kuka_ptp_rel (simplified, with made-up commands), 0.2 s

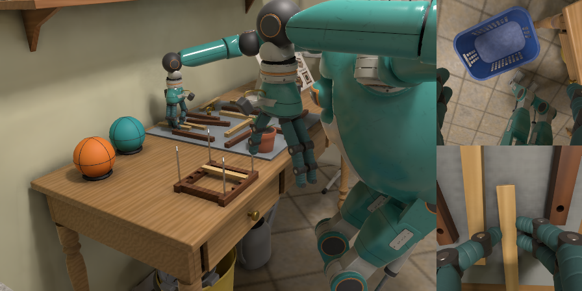R joints 93 59 -69 63 86 -83 -40, 628 -323 28, -1 -2 -100, 43 90 -2, 13, tips 0 -16 145, 12 14 146, -12 14 146. L joints 121 128 -85 131 -71 92 -27, 310 424 219, 0 0 -100, 56 -83 0, 126, tips 0 75 145, 12 -74 147, -12 -74 147. Torso joints 396. Base. Camera 359 1049 514, 8 -92 -39, -100 -7 -5

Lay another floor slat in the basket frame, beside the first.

R: PTP_REL {A1 0.74, A2 0.62, A3 0.38, A4 0.83, A5 0.23, A6 -1.13, A7 0.39}
R: GRIP(0.4)
R: SET_index({index_x 0.0, index_y -1.3, index_z -0.4})
R: SET_middle({middle_x 0.0, middle_y -1.4, middle_z -0.3})
